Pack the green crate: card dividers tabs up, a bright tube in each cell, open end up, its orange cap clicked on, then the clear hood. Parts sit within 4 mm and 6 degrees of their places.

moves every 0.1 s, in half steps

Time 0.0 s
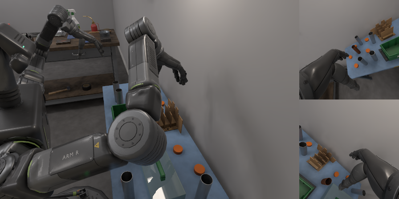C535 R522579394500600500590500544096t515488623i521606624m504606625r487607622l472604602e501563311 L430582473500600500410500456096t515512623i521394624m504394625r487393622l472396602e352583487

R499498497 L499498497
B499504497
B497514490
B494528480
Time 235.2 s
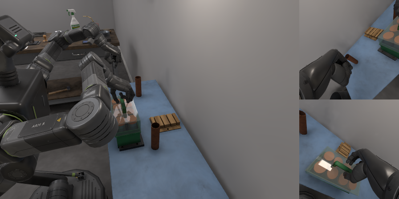C535 R476611413499600501596501527033t515523624i523570625m507571625r490540566l478539560e472569329 L456604488500600500400500500000t521456580i517452624m506456574r490460566l478461560e367579524

R523448407500492500500
R528468389500490500500
R530484383498488499500
R531490386498488499500
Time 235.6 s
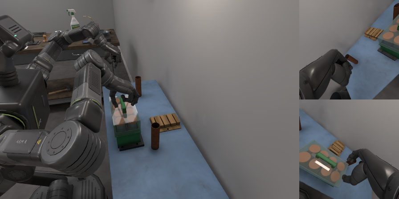C535 R481604393499600501594501533051t515514624i523580625m507580625r490540566l479539559e467571307 L456604487500600500400500500000t521456580i517452624m506456574r490460566l478461560e367579524

R532490384499488497500
R530490383500488500500e441532389
R531490382500488500500
R530488383500488500500
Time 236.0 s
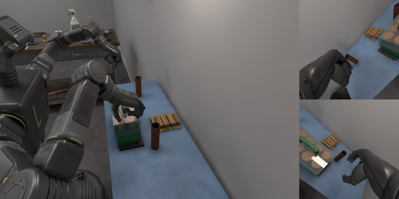C535 R487602373499600500592500540052t515514624i523580625m507580625r490540566l479539559e456578285 L456604488500600500400500500000t521456580i517452624m506456574r490460566l478461560e367579524

R530490383498488499500
R530492385498488499500
R527500400498490499500
R521512421500492500500
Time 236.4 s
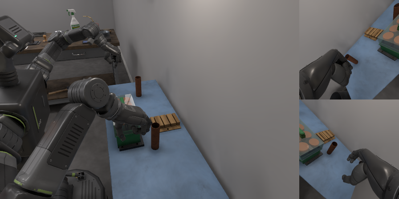C535 R494601348500600500588500548052t515514624i523580625m507580625r490540566l479539559e443585271 L456604487500600500400500500000t521456580i517452624m506456574r490460566l478461560e367579524

R513518451
R504510478
R500502496
hold
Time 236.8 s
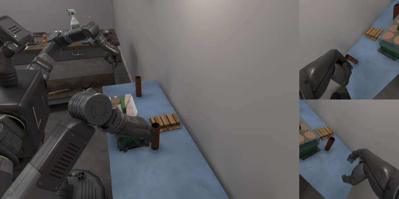C535 R495604342500600500587500550052t515514624i523580625m507580625r490540566l479539559e439588268 L456604487500600500400500500000t521456580i517452624m506456574r490460566l478461560e367579524

hold
hold
hold
R499498502
R498498504
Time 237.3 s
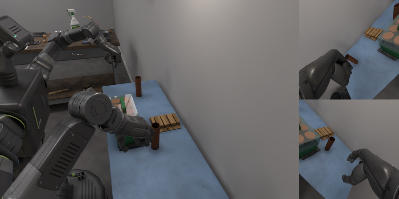C535 R495604342500600500587500550052t515514624i523580625m507580625r490540566l479539559e439588268 L456604487500600500400500500000t521456580i517452624m506456574r490460566l478461560e367579524

hold
hold
hold
hold
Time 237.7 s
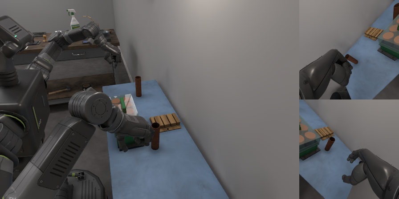C535 R495604342500600500587500549052t515514624i523580625m507580625r490540566l479539559e439588268 L456604487500600500400500500000t521456580i517452624m506456574r490460566l478461560e367579524

hold
hold
hold
hold
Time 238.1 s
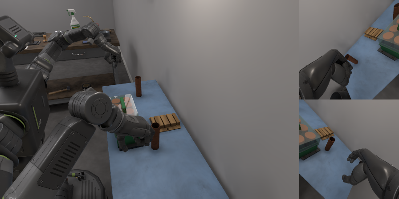C535 R495604342500600500587500549052t515514624i523580625m507580625r490540566l479539559e439588268 L456604487500600500400500500000t521456580i517452624m506456574r490460566l478461560e367579524

done
